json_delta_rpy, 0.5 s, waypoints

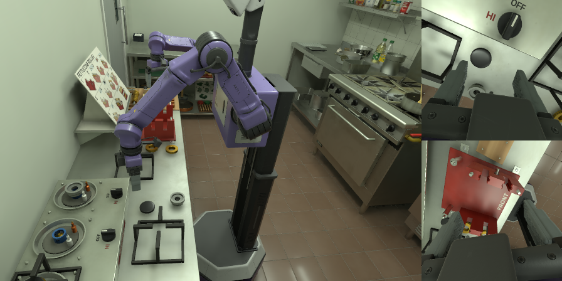R 387 -349 247, 0 0 -100, -87 -50 0, 94. L 477 265 136, 0 0 -100, 20 -98 0, 72. Base. Camera 392 973 771, -20 -81 -55, -98 18 9

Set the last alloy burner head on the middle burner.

{"right": {"position": {"x": -0.4, "y": 0.7, "z": -0.4}}, "left": {"position": {"x": -0.9, "y": 0.3, "z": 0.2}}, "base": {"forward": 0.0, "left": 0.0, "turn_left": 12.4}}
